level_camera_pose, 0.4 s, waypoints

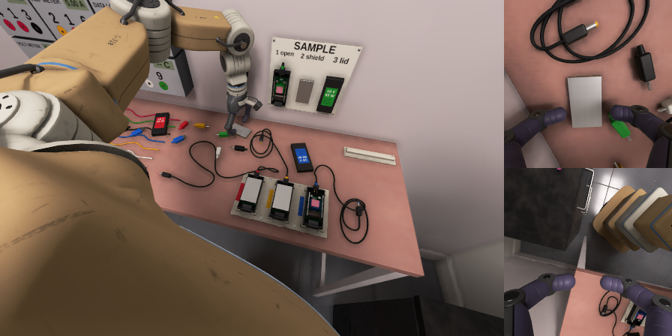R 358 316 -27, 0 100 0, -100 0 4, 27, tips 0 -22 130, 0 21 130. L -46 498 540, 0 100 0, -52 0 -86, 49, tips 0 33 131, 0 -32 131. Base. Head 42 54. Camera 523, 0 81 59, 100 0 0
R589579243500600500400500504027t500500500i500500500 L489625385500600500448500414049t500500500i500500500 B500500500 E500500

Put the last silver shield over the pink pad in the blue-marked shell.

L489630386500600500448500414049
